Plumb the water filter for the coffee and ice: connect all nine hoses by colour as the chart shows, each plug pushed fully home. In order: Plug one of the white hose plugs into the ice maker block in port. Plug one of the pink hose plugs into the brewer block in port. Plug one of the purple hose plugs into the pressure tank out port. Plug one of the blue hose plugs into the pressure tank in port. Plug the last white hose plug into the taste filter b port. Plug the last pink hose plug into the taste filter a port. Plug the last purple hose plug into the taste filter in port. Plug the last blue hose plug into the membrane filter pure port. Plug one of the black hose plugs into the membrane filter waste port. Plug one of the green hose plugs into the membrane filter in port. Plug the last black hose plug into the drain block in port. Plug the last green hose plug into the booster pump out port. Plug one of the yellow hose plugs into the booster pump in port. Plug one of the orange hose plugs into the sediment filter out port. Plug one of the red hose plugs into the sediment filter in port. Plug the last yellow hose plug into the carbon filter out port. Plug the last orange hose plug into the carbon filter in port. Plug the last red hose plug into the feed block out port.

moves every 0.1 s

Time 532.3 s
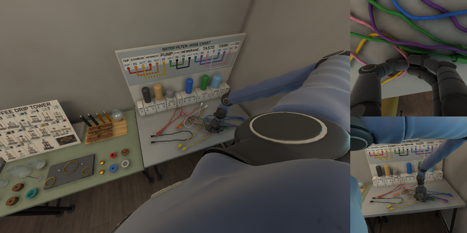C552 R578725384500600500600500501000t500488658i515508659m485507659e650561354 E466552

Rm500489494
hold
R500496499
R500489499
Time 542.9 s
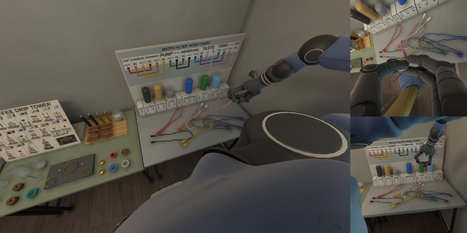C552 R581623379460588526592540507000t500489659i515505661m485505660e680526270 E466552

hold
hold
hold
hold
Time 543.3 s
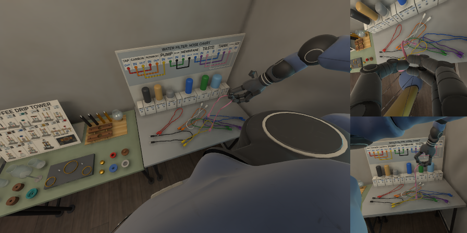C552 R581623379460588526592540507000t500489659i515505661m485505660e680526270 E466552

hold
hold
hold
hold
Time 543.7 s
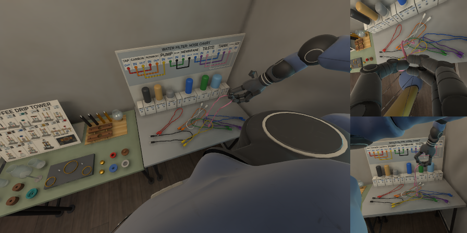C552 R581623379460588526592540507000t500489659i515505661m485505660e680526270 E466552

hold
hold
hold
hold
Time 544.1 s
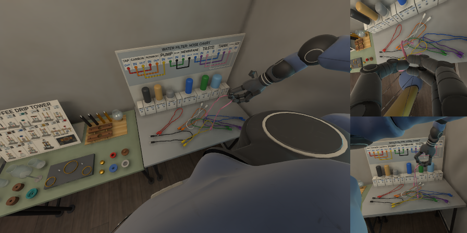C552 R581623379460588526592540507000t500489659i515505661m485505660e680526270 E466552

hold
hold
hold
hold
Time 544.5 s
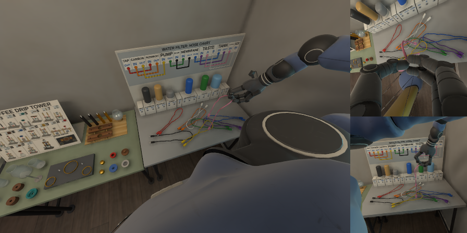C552 R581623379460588526592540507000t500489659i515505661m485505660e680526270 E466552

hold
hold
hold
hold
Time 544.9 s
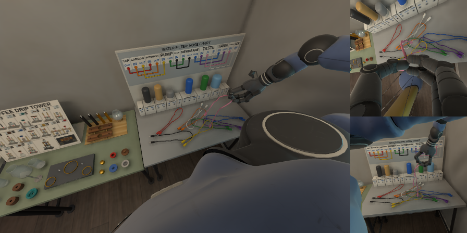C552 R581623379460588526592540507000t500489659i515505661m485505660e680526270 E466552

hold
hold
hold
hold
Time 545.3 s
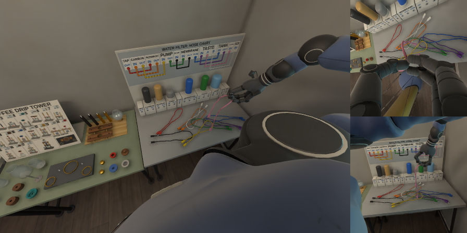C552 R581623379460588526592540507000t500489659i515505661m485505660e680526270 E466552

hold
hold
hold
hold
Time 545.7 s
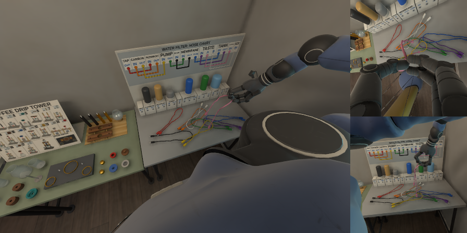C552 R581623379460588526592540507000t500489659i515505661m485505660e680526270 E466552

hold
hold
hold
hold
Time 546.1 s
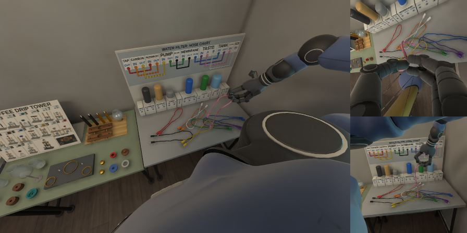C552 R581623379460588526592540507000t500489659i515505661m485505660e680526270 E466552

hold
hold
hold
hold
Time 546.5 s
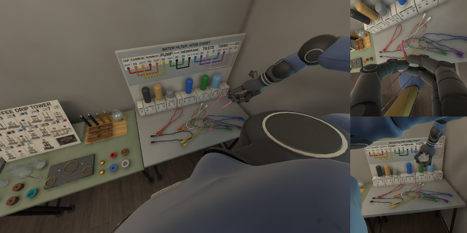C552 R581623379460588526592540507000t500489659i515505661m485505660e680526270 E466552

hold
hold
hold
hold
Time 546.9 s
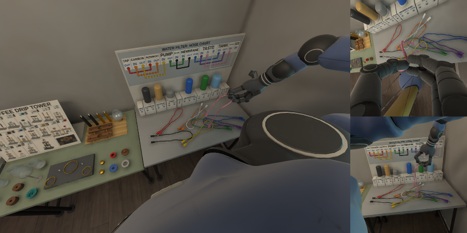C552 R581623379460588526592540507000t500489659i515505661m485505660e680526270 E466552

hold
hold
hold
hold
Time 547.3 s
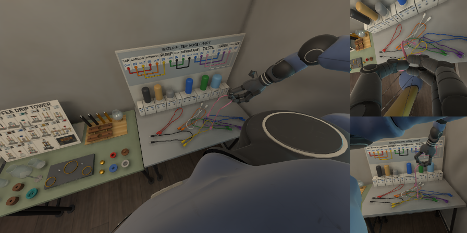C552 R581623379460588526592540507000t500489659i515505661m485505660e680526270 E466552

hold
hold
hold
hold
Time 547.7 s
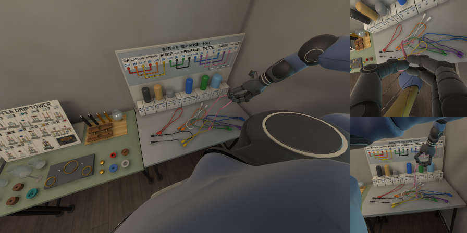C552 R581623379460588526592540507000t500489659i515505661m485505660e680526270 E466552

hold
hold
hold
hold
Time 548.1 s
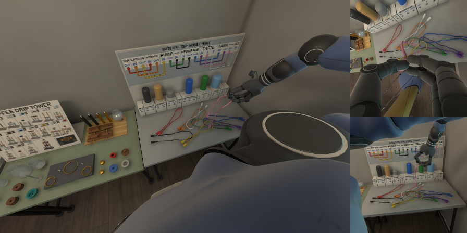C552 R581623379460588526592540507000t500489659i515505661m485505660e680526270 E466552

hold
hold
hold
hold
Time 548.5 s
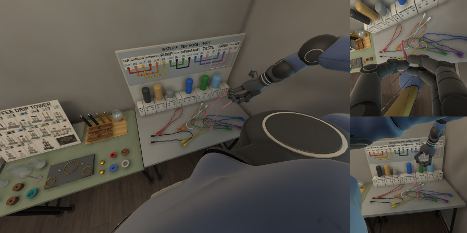C552 R581623379460588526592540507000t500489659i515505661m485505660e680526270 E466552

hold
hold
hold
hold
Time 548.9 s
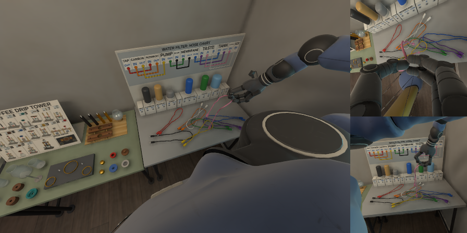C552 R581623379460588526592540507000t500489659i515505661m485505660e680526270 E466552

hold
hold
hold
hold
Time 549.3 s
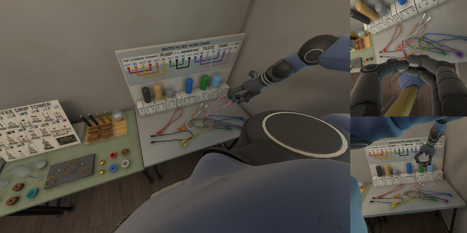C552 R581623379460588526592540507000t500489659i515505661m485505660e680526270 E466552

hold
hold
hold
hold
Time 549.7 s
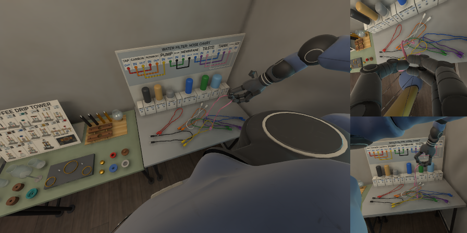C552 R581623379460588526592540507000t500489659i515505661m485505660e680526270 E466552

hold
hold
R498499499500501500500
R498500499496508503500
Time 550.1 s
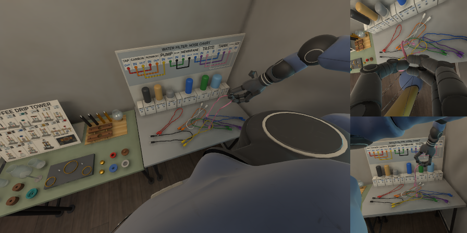C552 R581624378460588526591540504000t500489659i515505661m485505660e680526270 E466552

R497502499492517505500
R496503498490523507500
R495504497489526508500e500507501
R496504497488527508500e500507502
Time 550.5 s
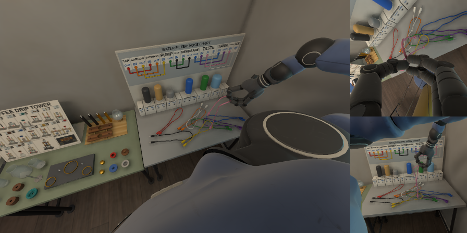C552 R579626378460588526581547465000t500489659i515505661m485505660e680528271 E466552

R496504498487527508500e501505503
R495504498488527508500e501503501
R495504498488528508500e500504502
R496504497488527508500e500505501
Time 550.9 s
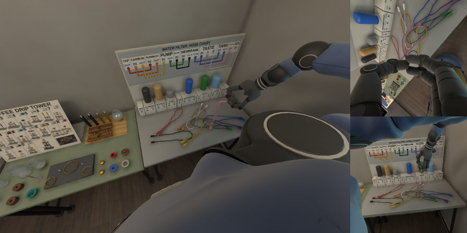C552 R578628377460588526552545427000t500489659i515505661m485505660e681529272 E466552

R496504497488527508500e500504501
R495504497487527508500e500505504
R495504497488527508500
R495504498488528508500
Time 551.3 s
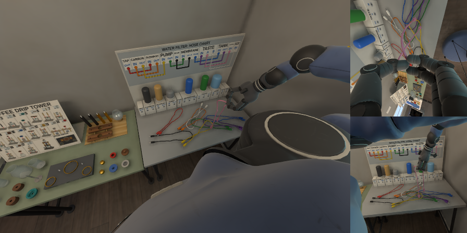C552 R577630376460588526516535408000t500489659i515505661m485505660e681531273 E466552

R495504497488527508500
R495504497488527508500e500505502
R496504498488526508500e500506502
R496503498490522506500e500503503
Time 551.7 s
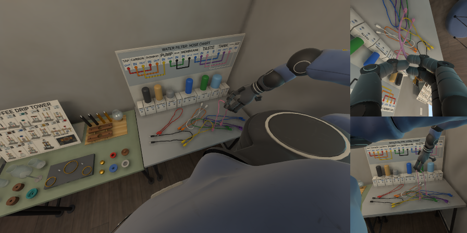C552 R575633375460588526469513406000t500489659i515505661m485505660e681532274 E466552

R495504498492517505500e500503503
R488511496495509502500e499504513
R481521494497503498500e498505527
R473528493497500495500t500515489e494506546
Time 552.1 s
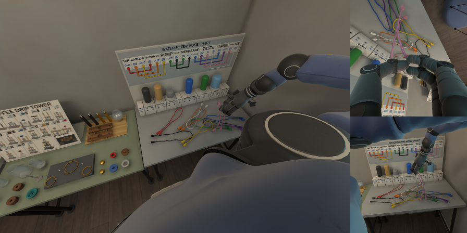C552 R569640373462589524457506410000t500489660i515505661m485505660e680534281 E466552

R469533493496499492500e491508561
R468534493495500491500e487511568
R469533492495500491500
R470531491495500491500
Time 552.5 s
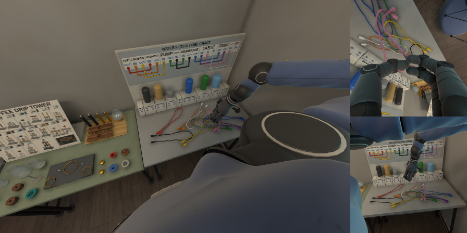C552 R558654370472594518459505409000t500489660i515505661m485505660e675538310 E466552

R470530490495500491500
R470530490495500492500
R471529490495500492500
R472528489495500492500
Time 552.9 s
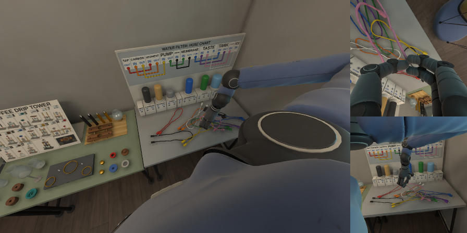C552 R544670365485598509459502409000t500489660i515505661m485505660e660549341 E466552

R472527489495500492500
R471527489495500492500
R471528489495500492500e451529550
R470530489496500492500e448529547
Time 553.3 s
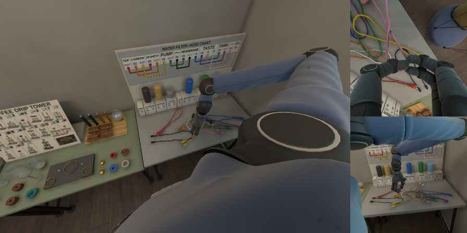C552 R531683360496600502459500409000t500489659i515505661m485505660e640563365 E466552

R470531489498500494500e453527538
R469532486499500497500
R469531486
R469532486
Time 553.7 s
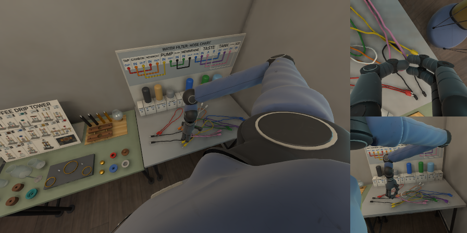C552 R520697356500600500459500409000t500489659i515505660m485505660e619576380 E466552

R469532485
R469532486
R469532486
R470530486e469526507
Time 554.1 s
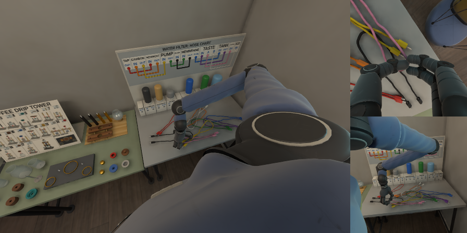C552 R506712350501600500459500409000t500489660i515505660m485505660e601590386 E466552

R475525488e474520505
R481519490
R490510494
R497502498
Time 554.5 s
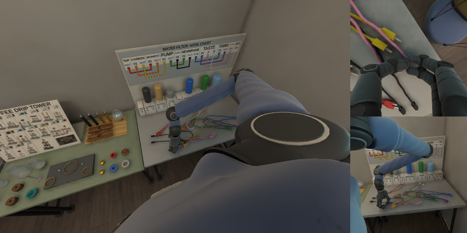C552 R498721346501600500459500409000t500489660i515505660m485505660e591598388 E466552

hold
hold
hold
hold
R500498498
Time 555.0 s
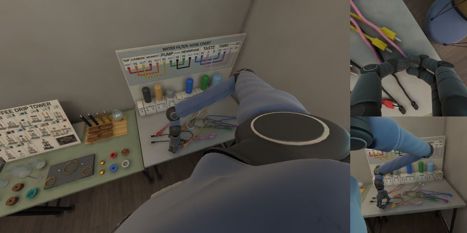C552 R498721346500600500459500409000t500489660i515505660m485505660e591598388 E466552

R501498498
hold
hold
hold
R500501499t500513491i500490494m500491494
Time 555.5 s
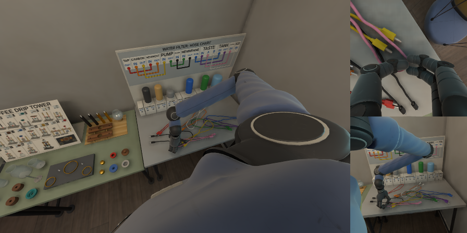C552 R498721346500600500459500409000t500489660i515505660m485505660e591598388 E466552

R500503498t500502495i500502497m500502497
R500502498t500488499i500517499m500517499
Rt500481500i500522500m500522500
R499499499t500481502i500521502m500521502
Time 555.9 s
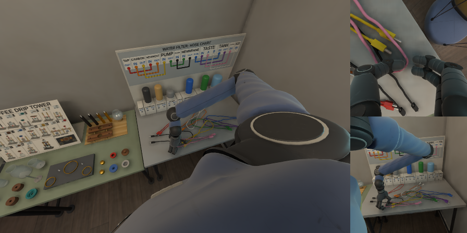C552 R498722346500600500459500409022t500476659i515521660m485521659e591598387 E466552

Rt500490501i500511501m500511501
hold
hold
hold
R500497499
